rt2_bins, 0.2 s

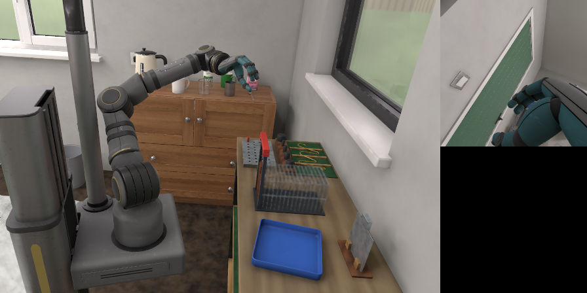R 374 77 393, 37 -72 -58, -2 -63 77, 40, tips 13 13 104, 18 66 105, 4 66 105. Base. Camera 64 -753 621, 24 87 -43, 97 -24 6

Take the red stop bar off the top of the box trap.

0 135 133 119 132 155 139 127 128 128 128 128 128 128 128 128 128 128 128 128
